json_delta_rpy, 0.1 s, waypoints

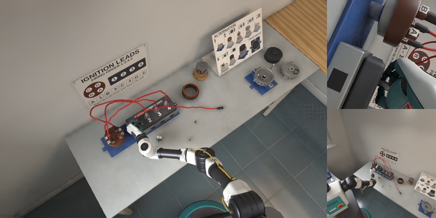R 322 -772 104, -39 -87 -30, 91 -41 1, 3, tips 16 33 106, 18 58 108, 7 45 62, -10 43 56, -22 42 51. Base. Camera 294 -215 1374, -10 -42 -90, -97 24 -1

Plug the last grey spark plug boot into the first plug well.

{"arm": {"position": {"x": -1.5, "y": 2.4, "z": -24.0}, "rotation": {"roll": 0.4, "pitch": 0.6, "yaw": -0.1}, "grip": 0.00, "thumb": {"thumb_x": 5.0, "thumb_y": 19.5, "thumb_z": -11.6}, "index": {"index_x": 4.0, "index_y": -19.5, "index_z": -12.5}, "ring": {"ring_x": -0.4, "ring_y": -0.4, "ring_z": -0.5}, "little": {"little_x": 0.9, "little_y": -0.9, "little_z": 0.9}}, "base": {"forward": 0.7, "left": 0.9, "turn_left": 0.0}}
